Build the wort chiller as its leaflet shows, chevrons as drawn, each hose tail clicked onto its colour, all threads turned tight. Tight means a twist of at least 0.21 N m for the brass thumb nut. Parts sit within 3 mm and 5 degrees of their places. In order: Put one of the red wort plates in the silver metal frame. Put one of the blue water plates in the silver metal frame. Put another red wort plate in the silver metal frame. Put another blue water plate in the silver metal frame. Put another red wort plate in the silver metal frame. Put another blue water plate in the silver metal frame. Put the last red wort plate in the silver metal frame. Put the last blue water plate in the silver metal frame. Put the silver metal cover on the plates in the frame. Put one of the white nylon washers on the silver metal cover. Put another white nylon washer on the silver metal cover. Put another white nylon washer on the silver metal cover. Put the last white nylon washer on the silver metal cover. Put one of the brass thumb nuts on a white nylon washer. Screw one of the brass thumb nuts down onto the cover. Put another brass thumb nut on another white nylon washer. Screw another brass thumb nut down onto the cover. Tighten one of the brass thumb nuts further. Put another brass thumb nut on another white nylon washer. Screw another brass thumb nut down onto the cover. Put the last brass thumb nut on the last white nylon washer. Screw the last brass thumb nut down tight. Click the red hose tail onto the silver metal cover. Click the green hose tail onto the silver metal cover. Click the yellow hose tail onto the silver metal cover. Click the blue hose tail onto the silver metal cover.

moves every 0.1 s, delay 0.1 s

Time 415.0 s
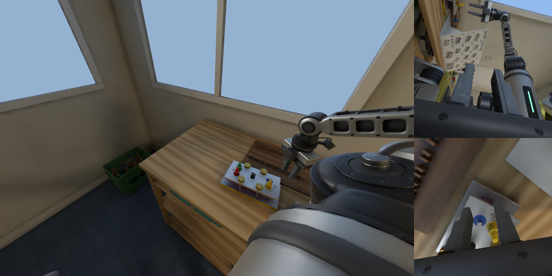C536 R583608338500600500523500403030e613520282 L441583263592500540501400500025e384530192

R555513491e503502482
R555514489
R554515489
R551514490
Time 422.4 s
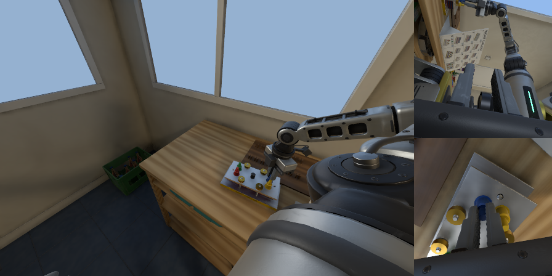C536 R567616341500600501522501403010e609523297 L442583263592500540500400499025e384530193

R501501500
R501498500
R501497500
hold
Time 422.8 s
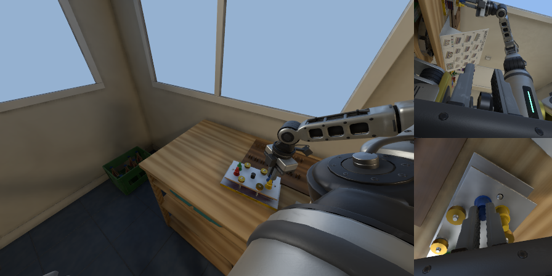C536 R567616340500600500522500403010e609522296 L441583263592500540501400500025e384530192

hold
R501497500500500500512
hold
hold
hold
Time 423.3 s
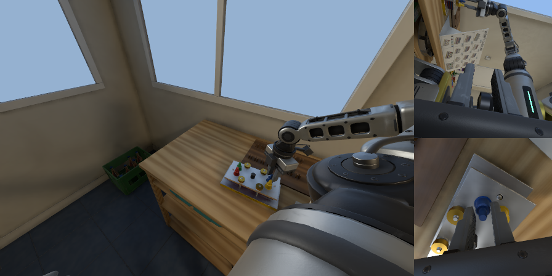C536 R567616340500600500522500403022e609522296 L441583263592500540501400500025e384530192

R499497500
R499491500
R499480500500499500540e502499492
R497469499500497500540e505497485
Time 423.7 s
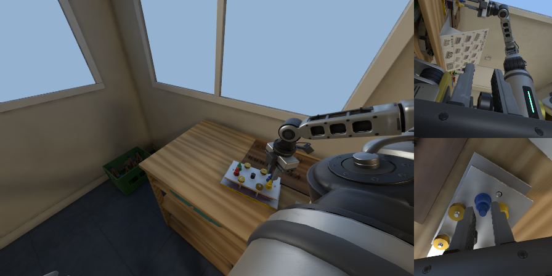C536 R567613340500600500523500403022e610521295 L441583263592500540501400500025e384530192

R486462497499489502540e503499490
R473462495498478504522e501502498
R463466493497470505500e498506509
R458469492496466505500e495511519
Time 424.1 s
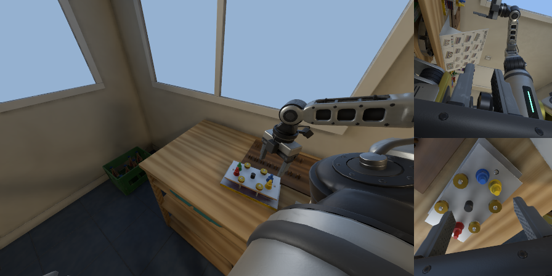C536 R561599339497600499539500408080e611521291 L441583263592500540501400500025e384530192

R460471492496467505500
R465475493496471504500
R473480494496478503500
R482487496497485502500
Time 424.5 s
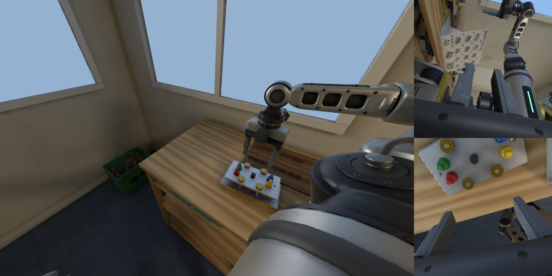C536 R543585335493599490579500439080e608525300 L441583263592500540501400500025e384530192

R491494498499492501500
R497498499
hold
R500500500500500500500
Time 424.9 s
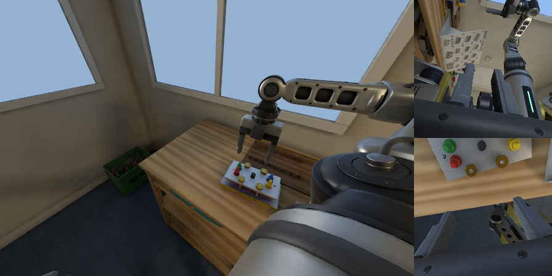C536 R540582334492599488585500447080e606527304 L441583263592500540501400500025e384530192

hold
hold
hold
hold
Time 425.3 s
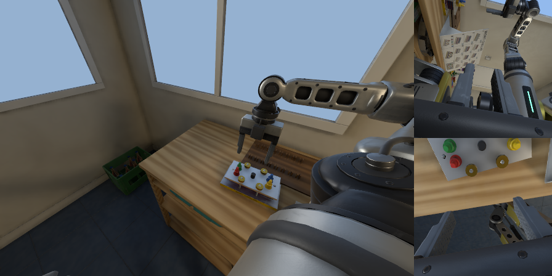C536 R540582334493599488585500447080e606527304 L441583263592500540501400500025e384530192

hold
hold
hold
hold
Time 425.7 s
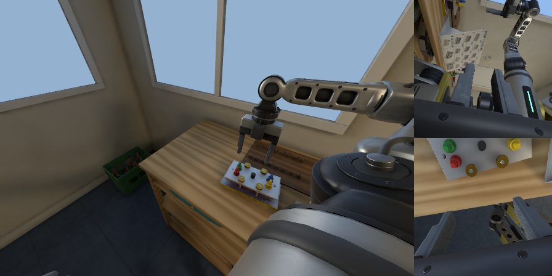C536 R540582334492599488585500447080e606527304 L441583263592500540501400500025e384530192

done
